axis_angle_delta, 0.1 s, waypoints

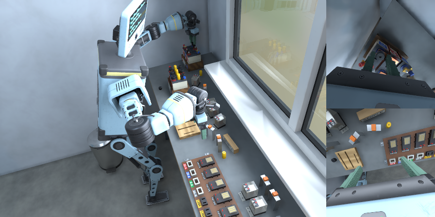R 333 -436 205, 0 1 -100, 0 -100 -1, 110. L 605 511 167, 0 1 -100, 36 -93 -1, 31. Base. Camera 96 -1275 1113, 7 76 -65, 96 -22 -15

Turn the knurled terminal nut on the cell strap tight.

right position: 0.0 0.0 0.0; rotation: -1.00 -0.01 -0.06 0.6
left position: 0.1 0.0 0.1; rotation: 0.00 0.00 1.00 39.0
base: 0.0 0.0 0.0
